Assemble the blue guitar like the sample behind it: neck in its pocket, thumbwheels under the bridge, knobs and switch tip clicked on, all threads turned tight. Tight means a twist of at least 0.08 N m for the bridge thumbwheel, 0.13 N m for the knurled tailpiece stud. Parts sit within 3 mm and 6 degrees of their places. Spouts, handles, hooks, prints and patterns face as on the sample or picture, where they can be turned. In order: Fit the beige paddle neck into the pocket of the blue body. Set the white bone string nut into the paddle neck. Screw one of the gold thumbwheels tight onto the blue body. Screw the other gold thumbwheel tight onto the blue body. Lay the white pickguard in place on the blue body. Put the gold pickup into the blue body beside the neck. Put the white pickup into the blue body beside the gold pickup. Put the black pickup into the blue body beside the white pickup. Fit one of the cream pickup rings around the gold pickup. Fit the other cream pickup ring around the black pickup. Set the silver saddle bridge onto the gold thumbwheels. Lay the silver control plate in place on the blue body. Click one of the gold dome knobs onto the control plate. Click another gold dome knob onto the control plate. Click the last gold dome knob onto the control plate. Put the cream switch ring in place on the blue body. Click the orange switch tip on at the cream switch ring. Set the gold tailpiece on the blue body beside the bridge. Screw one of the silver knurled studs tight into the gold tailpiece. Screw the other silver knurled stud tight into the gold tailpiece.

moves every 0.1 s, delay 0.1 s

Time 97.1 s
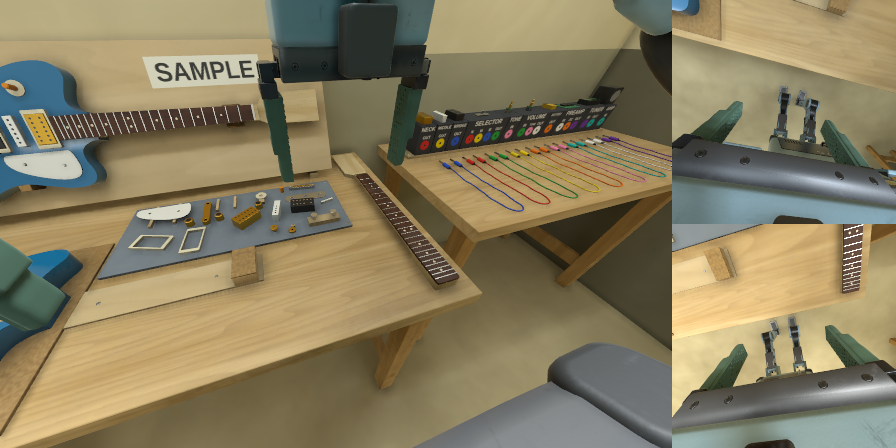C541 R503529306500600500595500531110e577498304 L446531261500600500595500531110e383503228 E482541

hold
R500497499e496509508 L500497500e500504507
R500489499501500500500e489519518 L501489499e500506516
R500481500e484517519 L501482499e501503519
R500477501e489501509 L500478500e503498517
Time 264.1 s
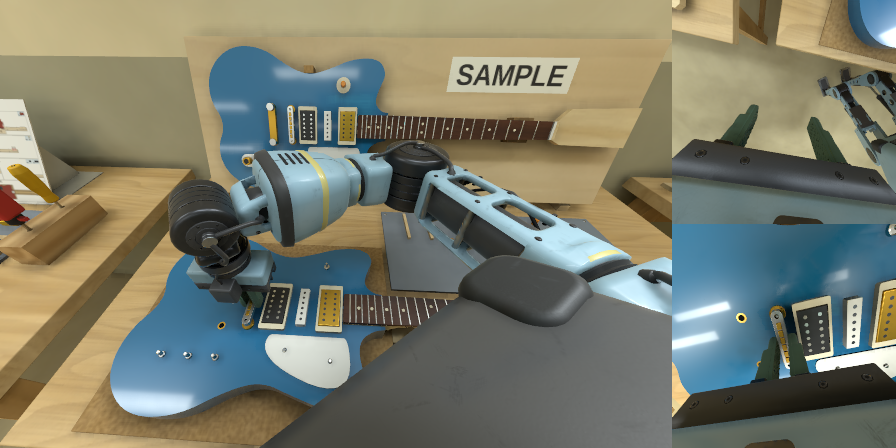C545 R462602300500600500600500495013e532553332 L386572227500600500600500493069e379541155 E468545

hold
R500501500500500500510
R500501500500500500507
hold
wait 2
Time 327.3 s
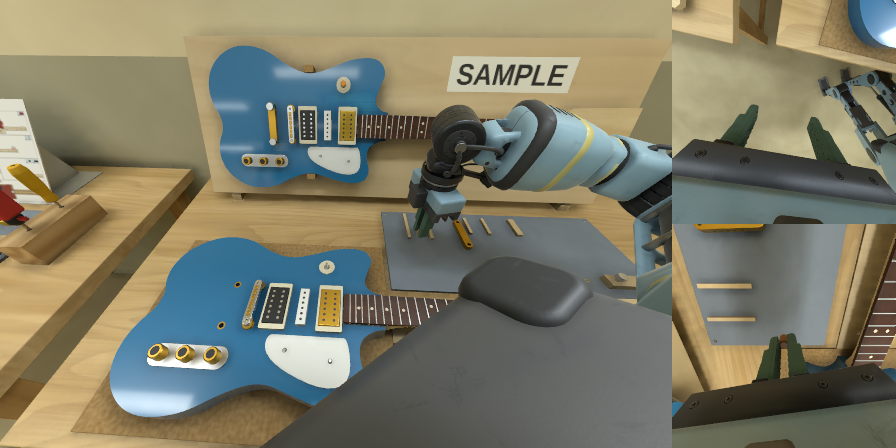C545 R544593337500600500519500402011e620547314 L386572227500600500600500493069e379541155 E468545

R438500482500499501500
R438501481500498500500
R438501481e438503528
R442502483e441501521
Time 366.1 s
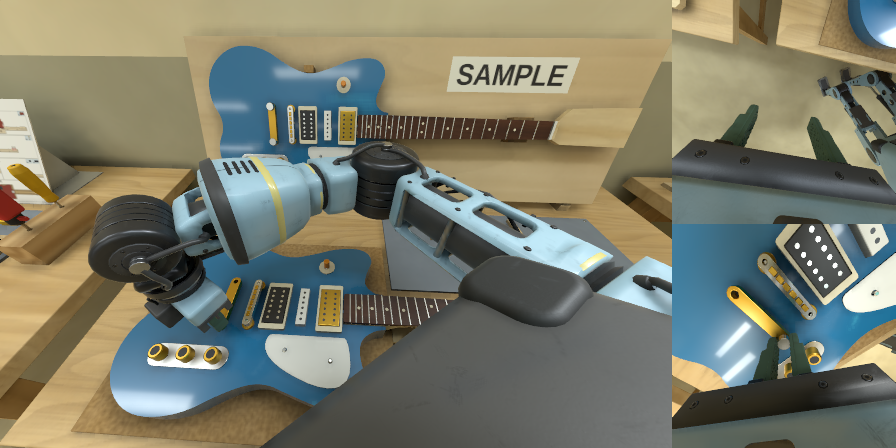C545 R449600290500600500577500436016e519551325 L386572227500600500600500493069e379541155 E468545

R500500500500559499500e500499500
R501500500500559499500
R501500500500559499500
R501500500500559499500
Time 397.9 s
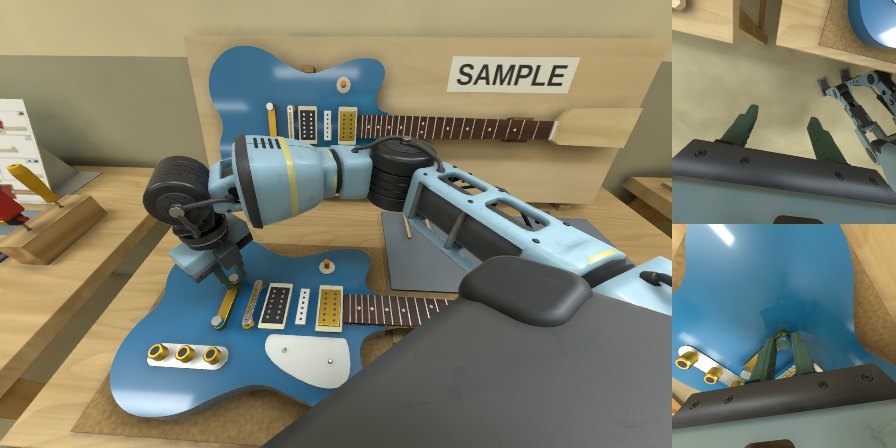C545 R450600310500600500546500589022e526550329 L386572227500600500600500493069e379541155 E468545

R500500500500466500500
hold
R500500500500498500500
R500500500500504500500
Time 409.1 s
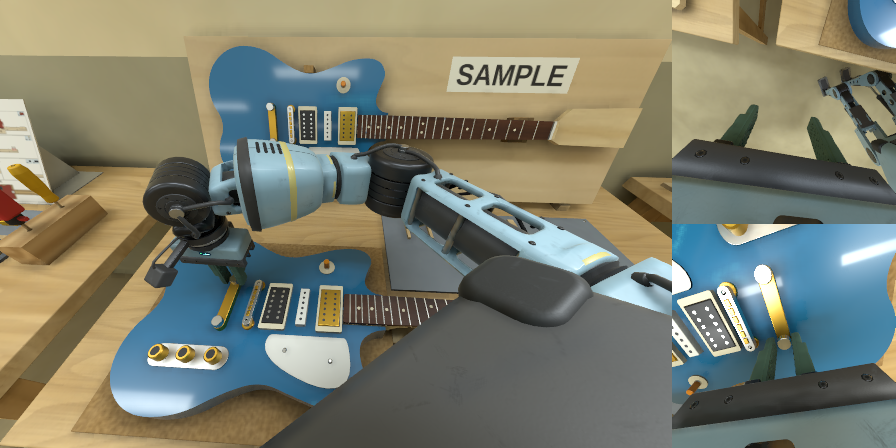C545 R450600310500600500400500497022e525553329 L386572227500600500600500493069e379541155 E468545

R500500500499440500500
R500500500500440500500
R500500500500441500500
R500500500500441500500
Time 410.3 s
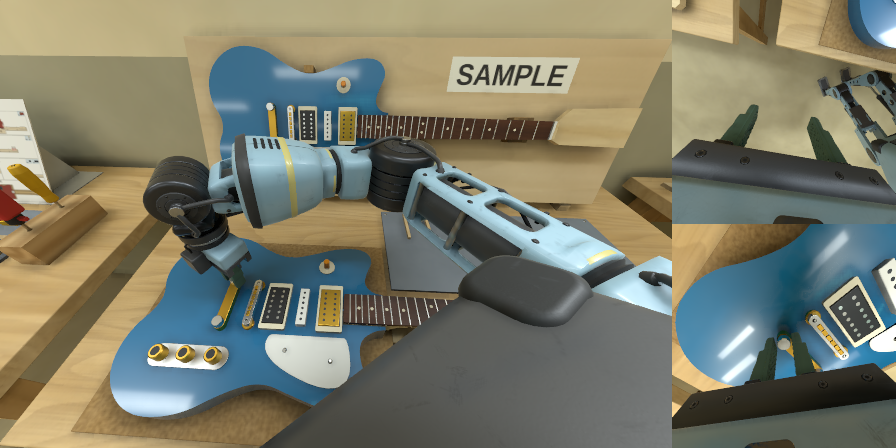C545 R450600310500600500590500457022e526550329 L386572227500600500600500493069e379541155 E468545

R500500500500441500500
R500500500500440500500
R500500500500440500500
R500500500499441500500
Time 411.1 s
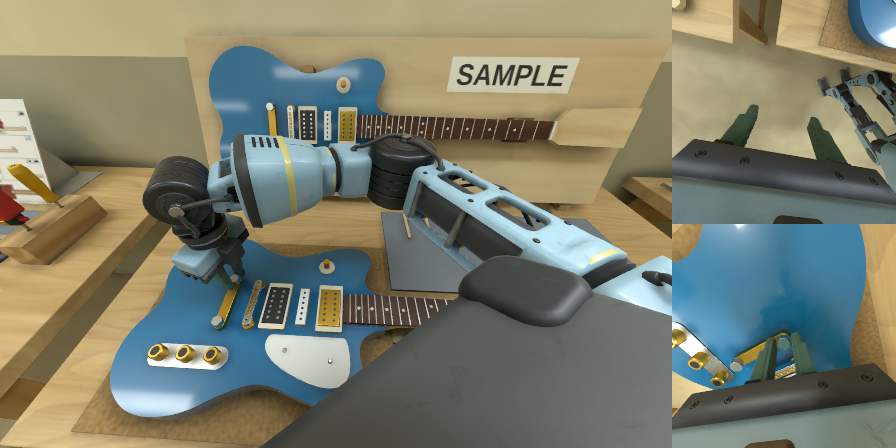C545 R450600310500600500523500597022e526549329 L386572227500600500600500493069e379541155 E468545

R500500500500488500500
hold
R500500500500504500500
R500500500500525500500
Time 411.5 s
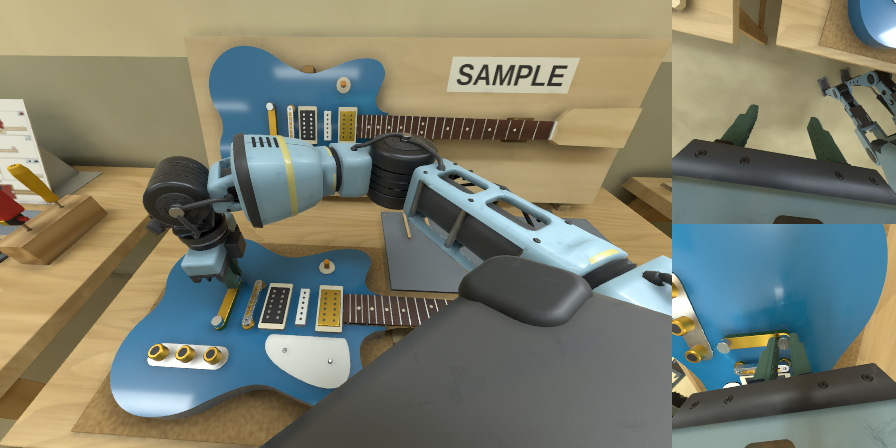C545 R450600310500600500491500600016e526549329 L386572227500600500600500493069e379541155 E468545

R500500500500547500500
R500500500500557500500
R501500500500559500500e499498500
R501500500500559499500
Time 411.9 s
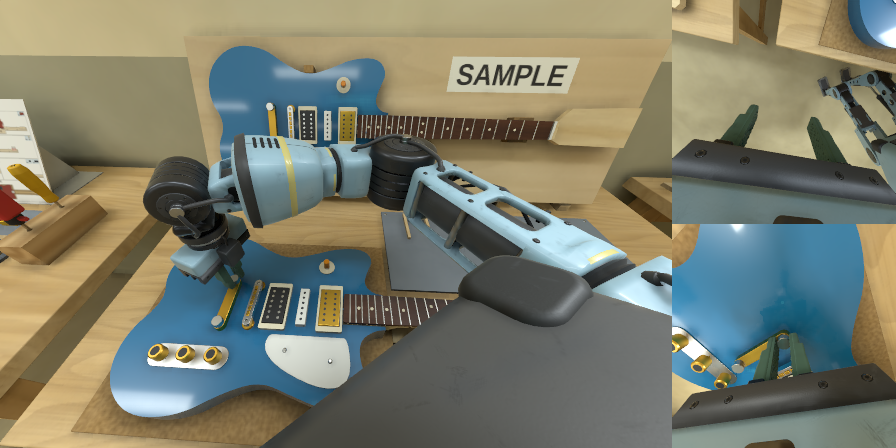C545 R450600310500600500548500588016e526550329 L386572227500600500600500493069e379541155 E468545

R501500500500559499500
R501500500500560499500
R501500501501559499500
R501500501501559499500
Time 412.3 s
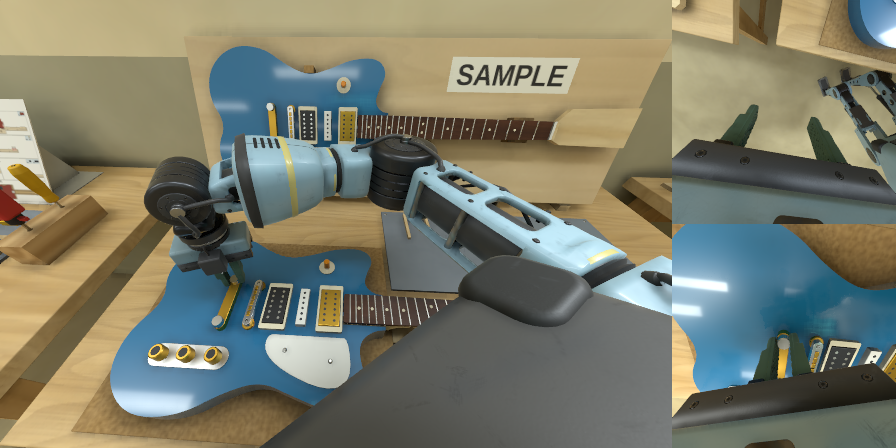C545 R450600310500600499598500518016e526550329 L386572227500600500600500493069e379541155 E468545

R501500501500559499500
R501500501500559499500
R501500500500560499500
R501500500500560499500
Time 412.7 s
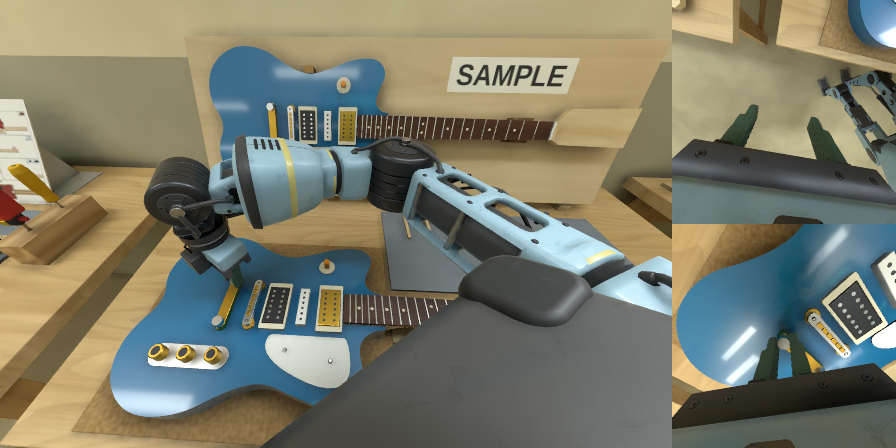C545 R450600310500600500576500435016e526551329 L386572227500600500600500493069e379541155 E468545

R501500500500560499500
R501500500500559499500e500499500
R501500500500559499500
R501500500500559499500
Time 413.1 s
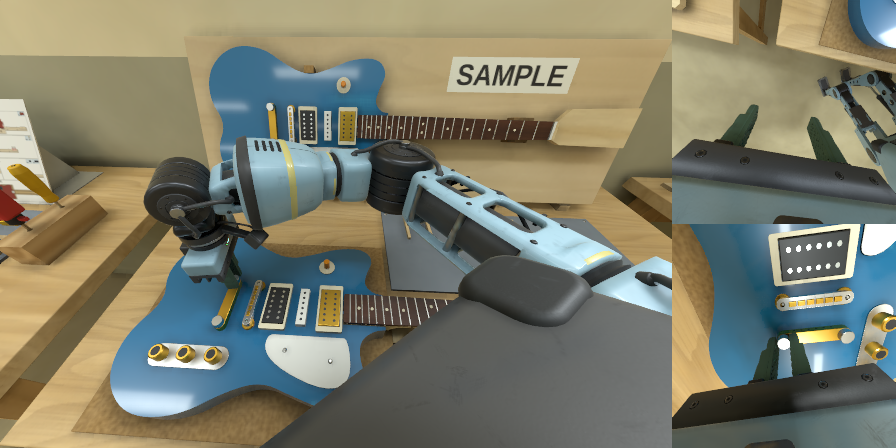C545 R450600310500600500497500400016e526551329 L386572227500600500600500493069e379541155 E468545

R501500500500559499500
R501500500500560499500
R501500500500559499500
R501500500500559499500
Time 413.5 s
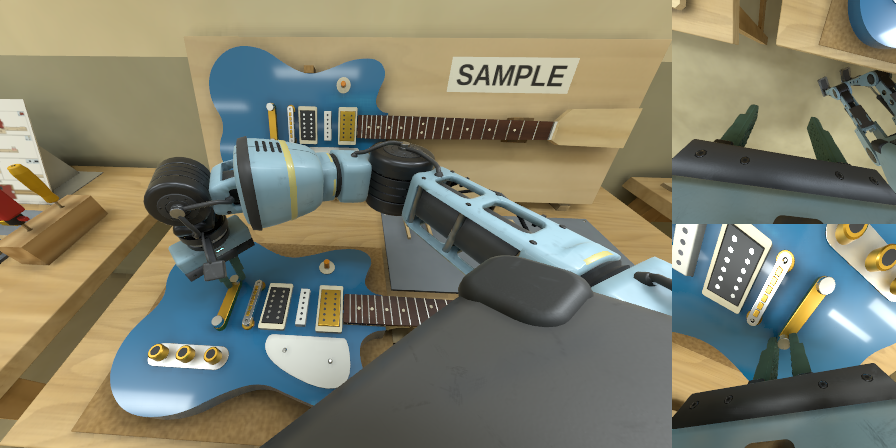C545 R450600310500600500420500440016e526552329 L386572227500600500600500493069e379541155 E468545

R501500500500559499500
R501500500500559499500
R501500500500560499500
R501500500500560499500
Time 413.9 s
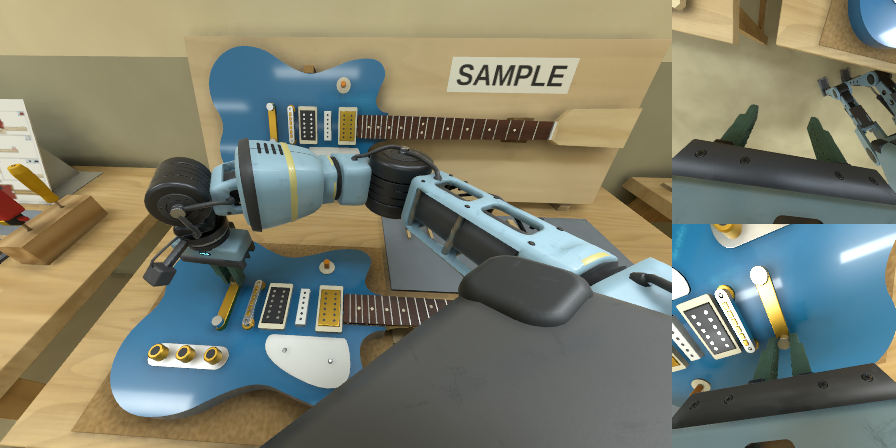C545 R450600310500600500403500524016e526554329 L386572227500600500600500493069e379541155 E468545

R501500500500555499500
R501500500500534499500
R500500500500512499500
hold
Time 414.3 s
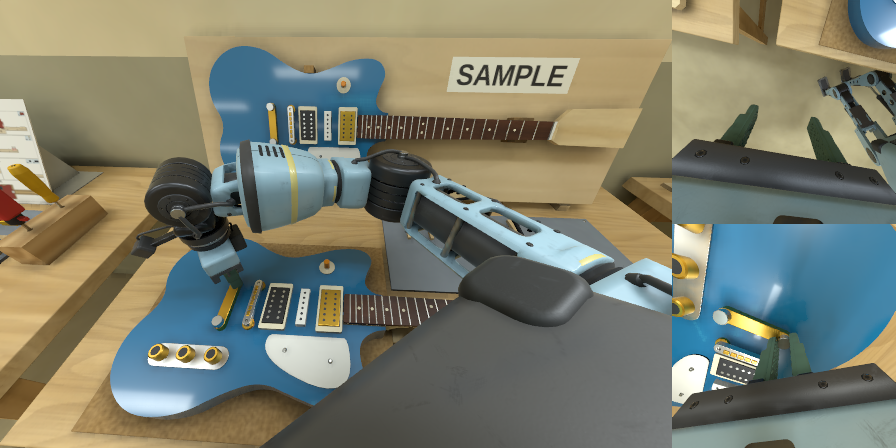C545 R450600310500600500444500583016e526556328 L386572227500600500600500493069e379541155 E468545

R500500500500500500500
hold
R501500500500500500510
R500500500500500500506e500496501
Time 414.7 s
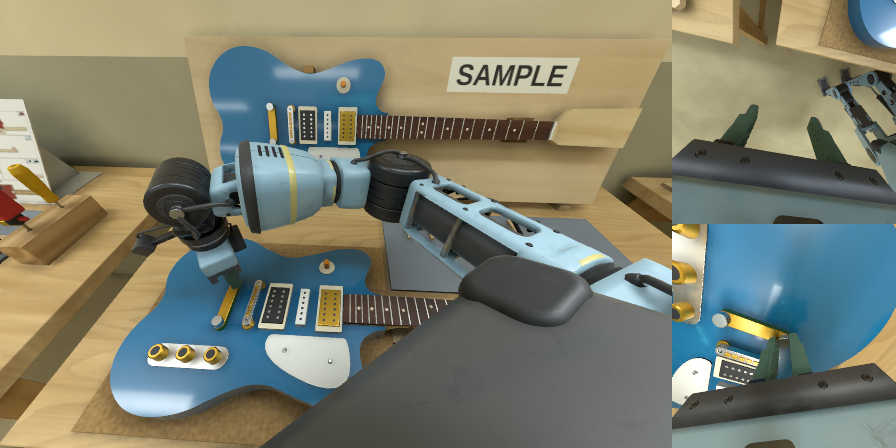C545 R450600310500600500446500584018e525556328 L386572227500600500600500493069e379541155 E468545

R500500500500496500500
R500500500500476500500
R500500500500454500500
R500499500500443500500
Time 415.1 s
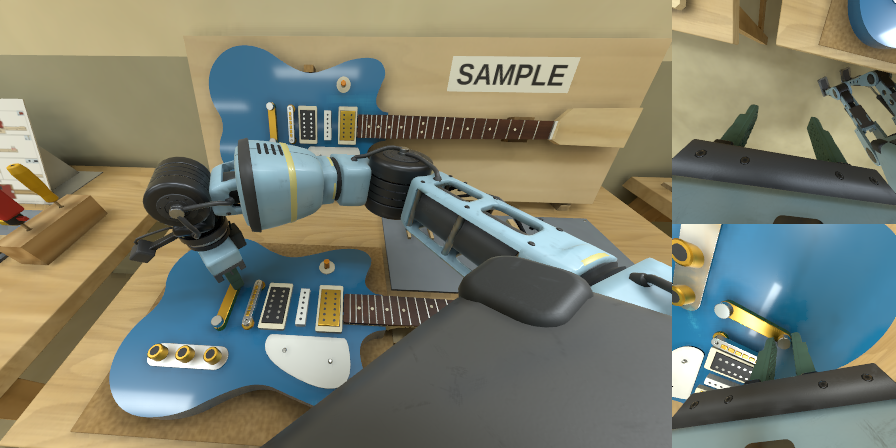C545 R450600310500600500427500568022e526554328 L386572227500600500600500493069e379541155 E468545

R500499500500441500500
R500499500500441500500
R500500500499441500500
R500500500499442500500
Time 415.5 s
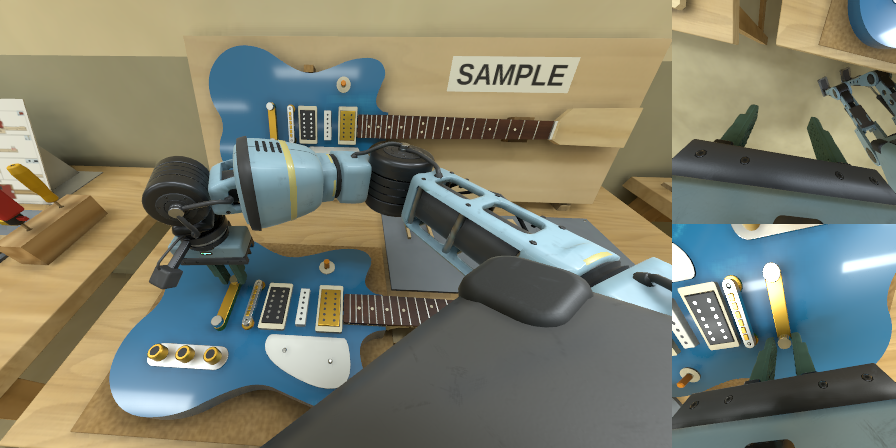C545 R450600310500600500401500487022e525553329 L386572227500600500600500493069e379541155 E468545

R500500500500442500500
R500500500500441500500
R500500500500441500500
R500499500500442501500
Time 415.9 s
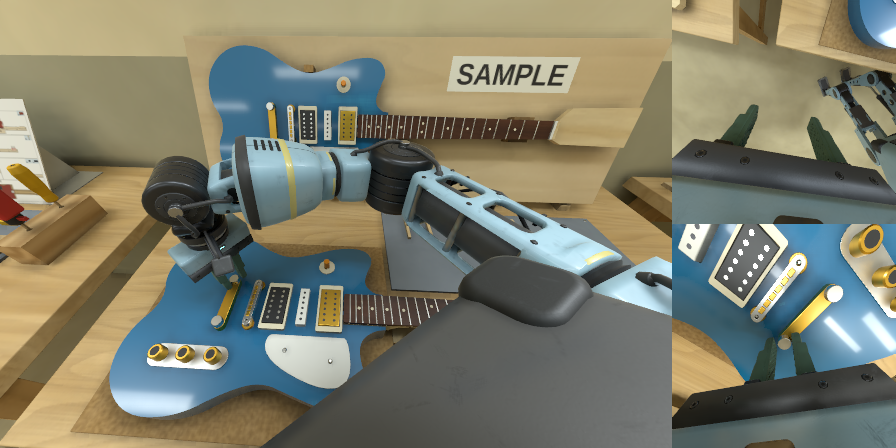C545 R450600310501600500447500415022e525552329 L386572227500600500600500493069e379541155 E468545

R500499500499442501500
R500500500500442500500
R500501500500441500500
R500500500500441500500
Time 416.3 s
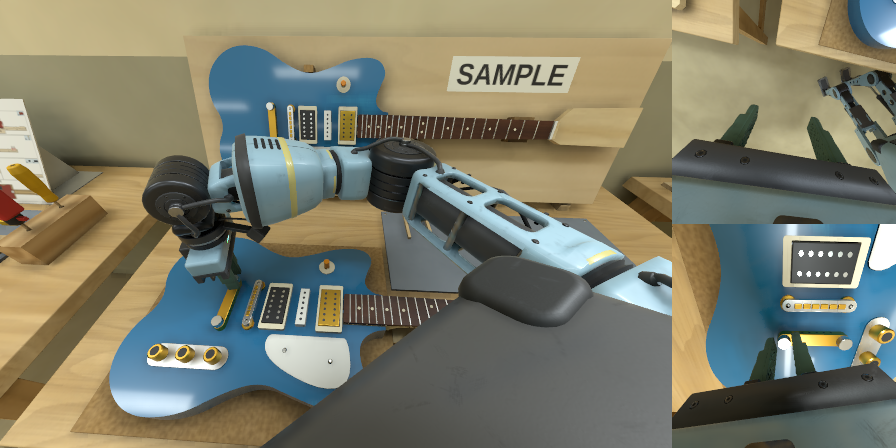C545 R450600310500600500531500405022e526551329 L386572227500600500600500493069e379541154 E468545

R500500501500445500478
R500500500499466500500
R500500500499488500500
hold
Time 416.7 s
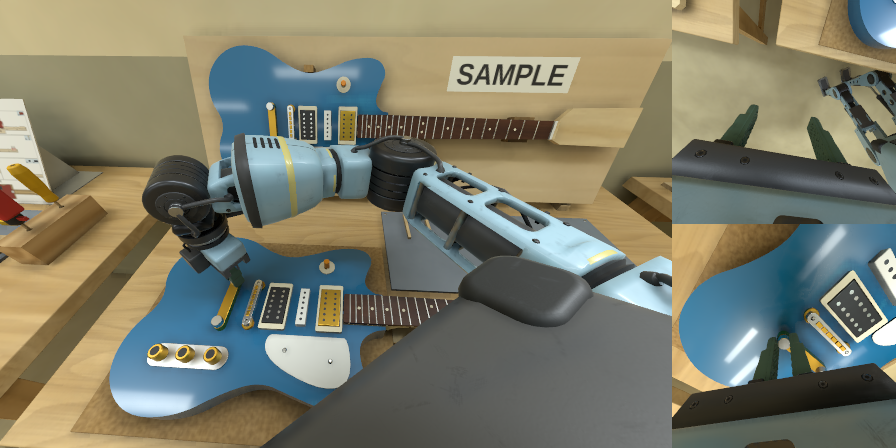C545 R450600310500600500581500442016e526550329 L386572227500600500600500493069e379541155 E468545

R500500500500504500500
R500500500500522500500
R500500500500541500500
R500500500500550500500
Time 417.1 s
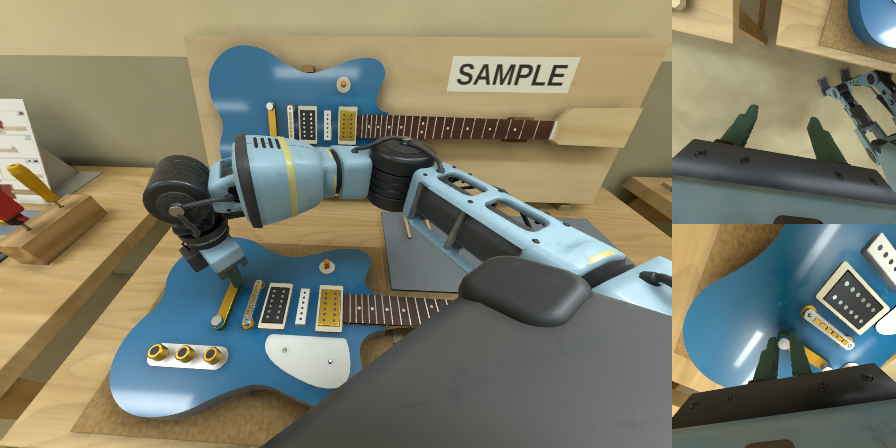C545 R450600310500600500567500426016e526550329 L386572227500600500600500493069e379541155 E468545

R500500500500552500500
R500500500500552499500
R500500500500552499500e500497500
R500501500500552500500
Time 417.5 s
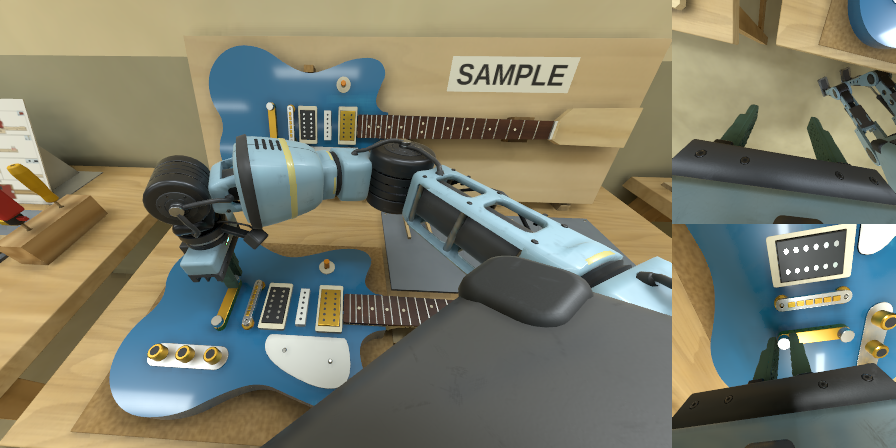C545 R450600310500600500496500400016e526551329 L386572227500600500600500493069e379541155 E468545

R500501500501552500500
R500501501501553500500
R500501501500552499500
R500501501500552499500
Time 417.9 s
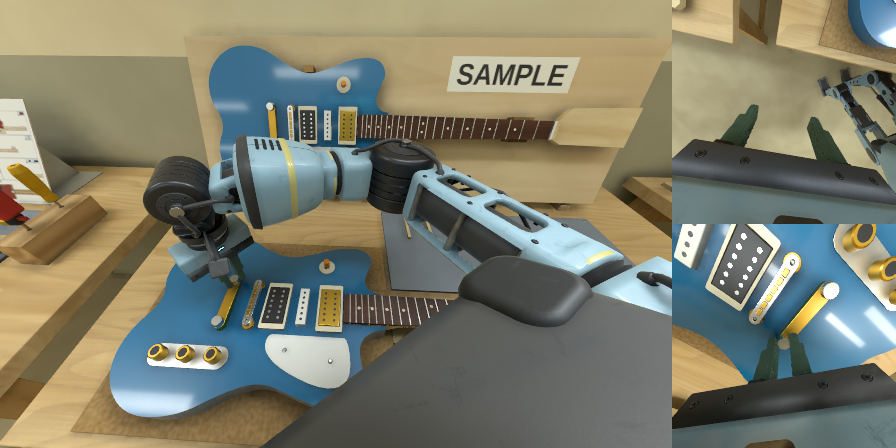C545 R450600310500600500426500433016e526551329 L386572227500600500600500493069e379541155 E468545

R500501501501552500500
R500501501501552500500
R500501501500552499500
R501501501500552499500
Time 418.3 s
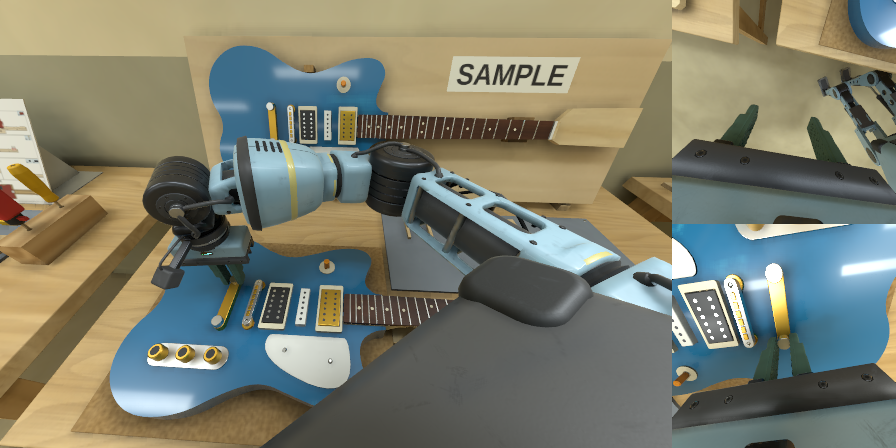C545 R450600310500600500400500504016e526553329 L386572227500600500600500493069e379541155 E468545

R501501501500550499500
R501501500500531500500
R500501500500511500500
hold
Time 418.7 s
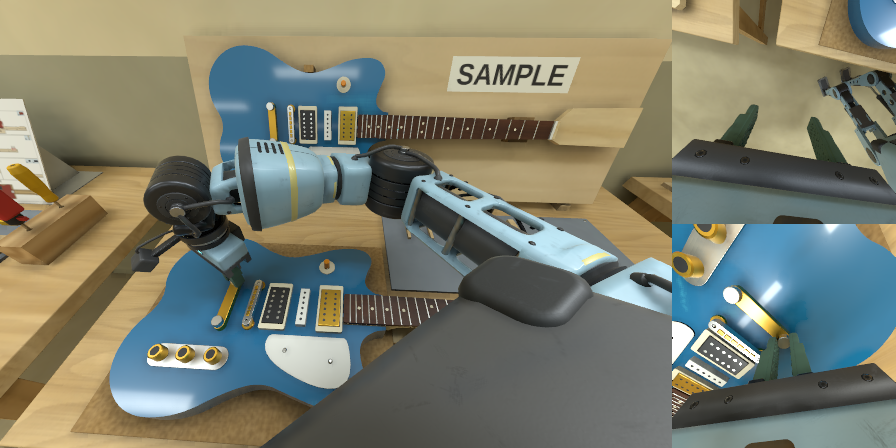C545 R450600310499600500417500556016e526554329 L386572227500600500600500493069e379541155 E468545

hold
R500500500500522499500
R500500500500541499500
R500500500500530500500
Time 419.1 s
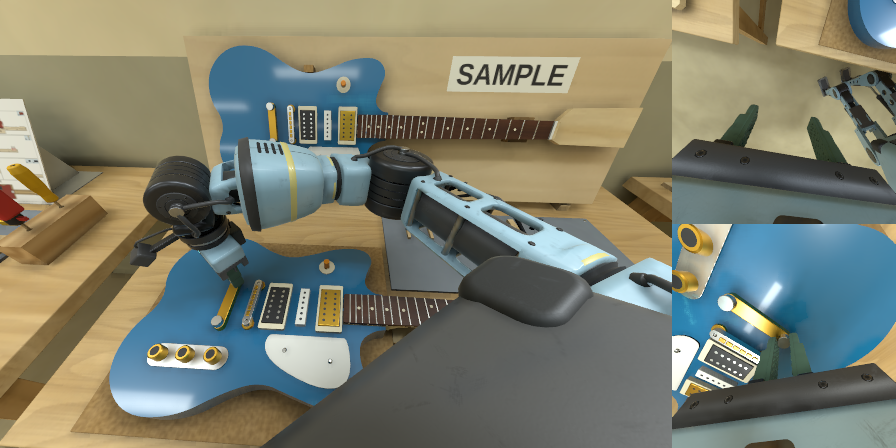C545 R450600310500600500432500573017e525554328 L386572227500600500600500493069e379541155 E468545

R500500500500511500500
hold
hold
R500500500500501500510
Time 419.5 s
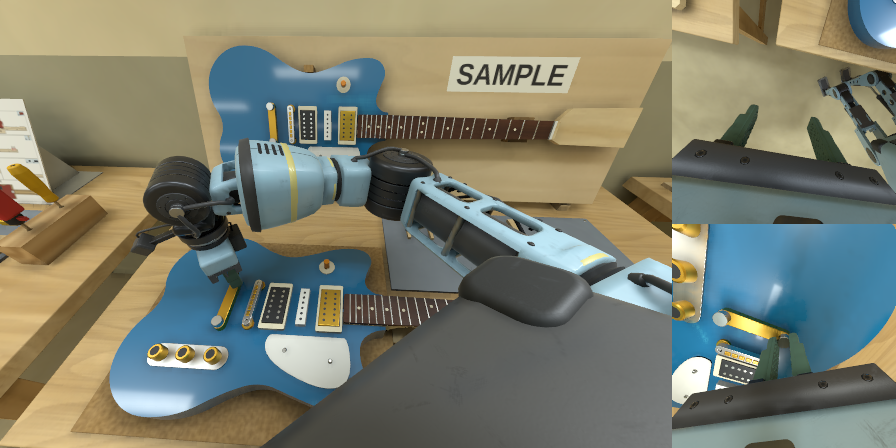C545 R450600310500600500445500584016e525555328 L386572227500600500600500493069e379541155 E468545

R500500500500501500506
hold
hold
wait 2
R500494500
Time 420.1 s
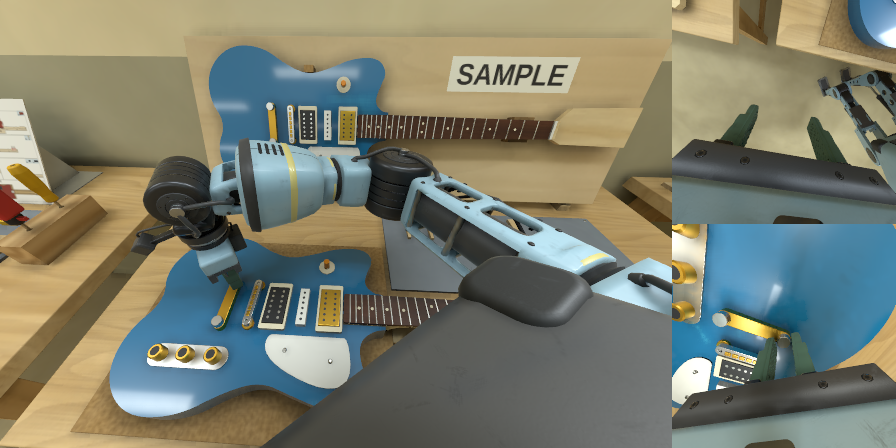C545 R450600310500600500446500584022e526555328 L386572227500600500600500493069e379541155 E468545

R500486500
R500474499
R503464498e499479501
R511461494e509466505
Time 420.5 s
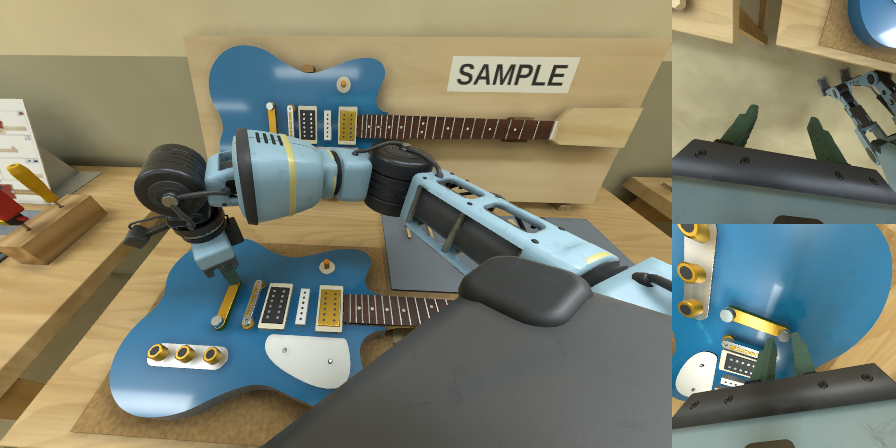C545 R450594310500600500446500584022e525552328 L386572227500600500600500493069e379541154 E468545

R520464491500500500540e515456506
R525473488500500500540e522458506
R525481487500500500540e522455503
R523488488499500499500e522449497
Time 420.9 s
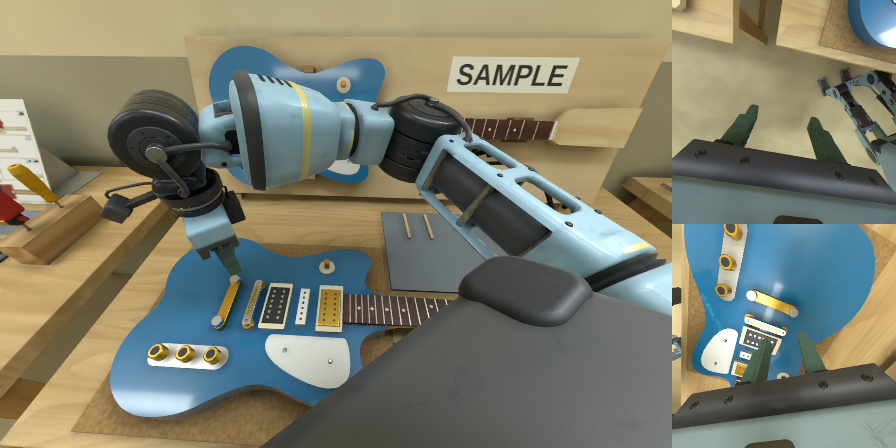C545 R457579307499600501446499584045e531535331 L386572227500600500600500493069e379541155 E468545

R518490491e518456494
R511494494e511474495
R505498498e505490498
hold
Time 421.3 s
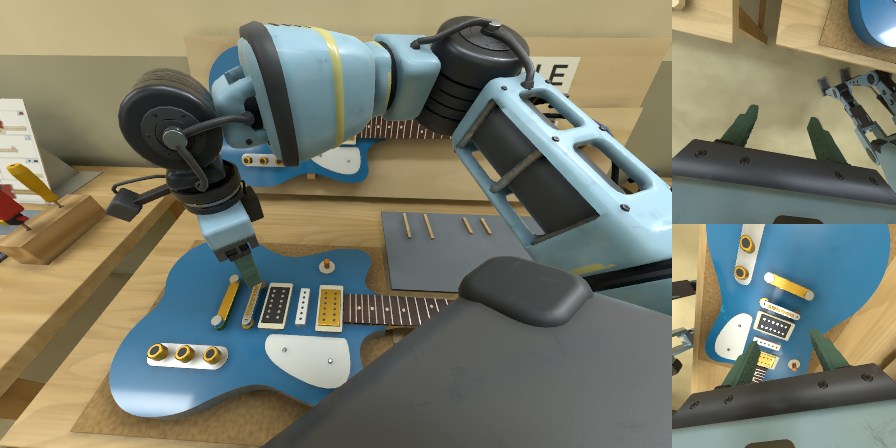C545 R466574302500600500446500584070e539518329 L386572226500600500600500493069e379541155 E468545

hold
hold
hold
hold
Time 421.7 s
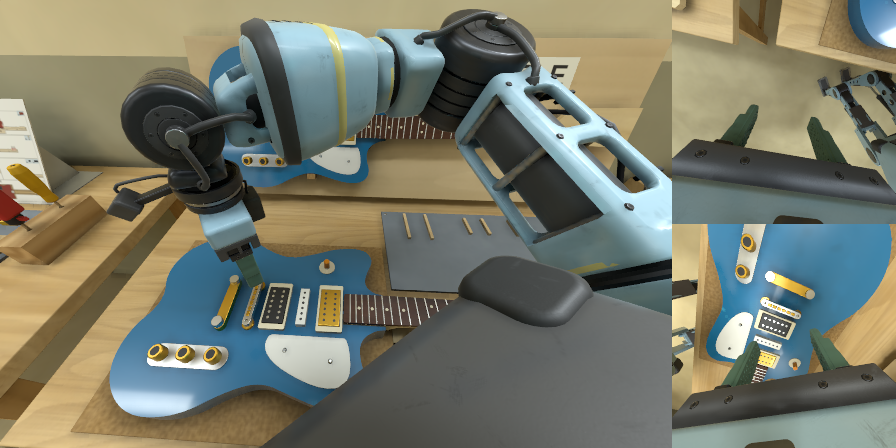C545 R466574303500600500446500584070e539517329 L386572227500600500600500493069e379541154 E468545

hold
hold
hold
hold
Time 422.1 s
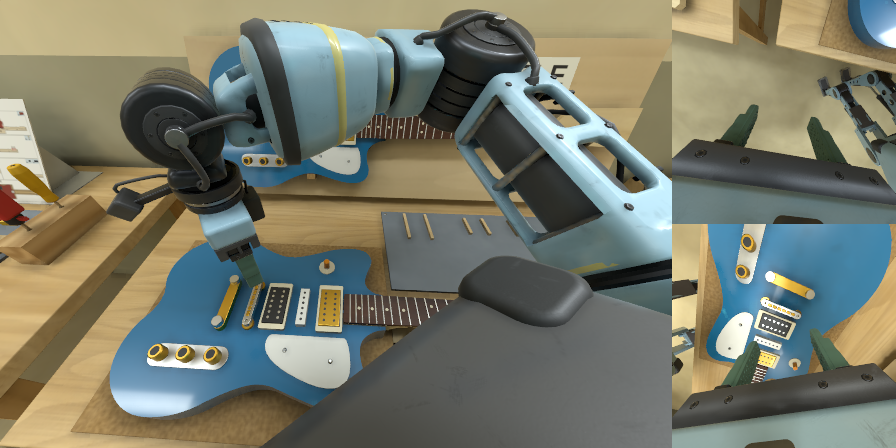C545 R466574302500600500446500584070e539517329 L386572227500600500600500493069e379541155 E468545

hold
hold
hold
hold
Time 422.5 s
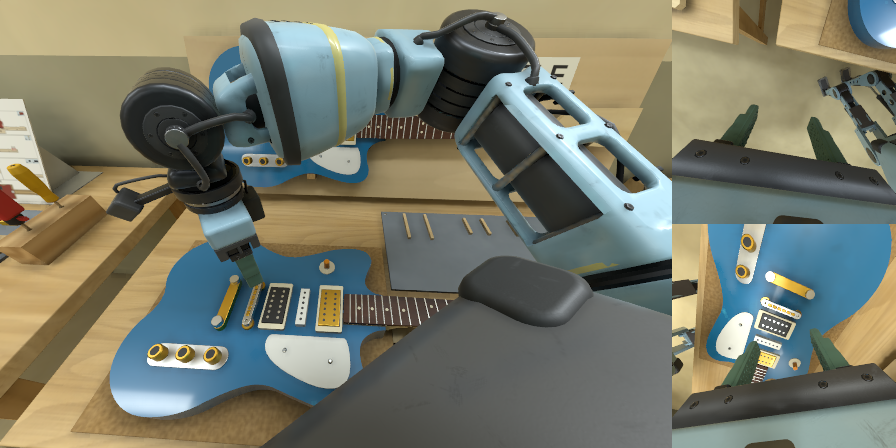C545 R466574303500600500446500584070e539517329 L386572227500600500600500493069e379541155 E468545

done
